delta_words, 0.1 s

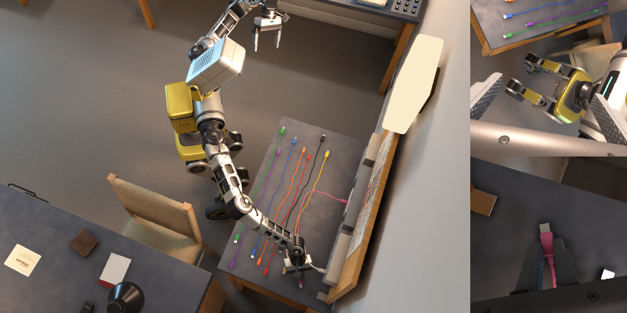R 136 1806 263, 7 87 -49, -99 0 -15, 14. L 25 1358 1158, -12 82 -56, -77 -43 -47, 110. Base. Camera 1823, -7 90 43, 100 8 0

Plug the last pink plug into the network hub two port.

R left 2 up 5 away 1 tipaway 0 close 14 B500500500
